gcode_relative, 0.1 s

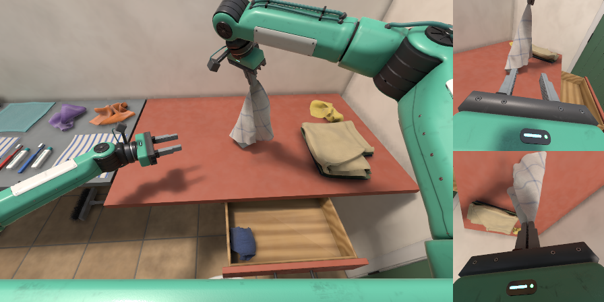R 700 -85 1153, 29 -35 -89, 76 65 -1, 2. L 568 172 1002, 38 -92 -8, -92 -39 0, 46. Base. Head 0 48. Camera 134 2 1444, 67 0 -75, 0 -100 0

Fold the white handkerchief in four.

T1 G91 G1 X1.5 Y6.3 Z13.2 A-0.6 B-0.6 C-0.9 S3.8
